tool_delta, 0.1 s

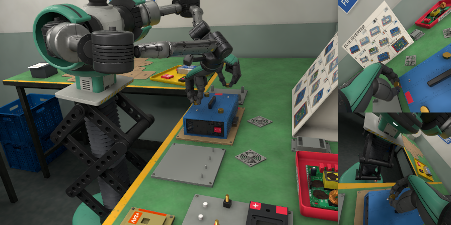R 62 378 936, 0 100 -1, -54 1 84, 8, tips 15 35 124, 24 58 125, 5 59 125, -10 43 56, -22 42 51. L 193 374 1072, 1 100 1, -94 0 33, 9, tips 14 -34 124, 23 -58 126, 7 -58 125, -10 -43 56, -22 -42 51. Base. Camera 492, -3 41 91, 100 8 0

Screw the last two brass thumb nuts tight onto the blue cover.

R500499500500500500492t503524490i498488495m500488494r500500500l501499500 L523496502500500479491t503477491i497514495m499510495r500500500l501500500 B500500500
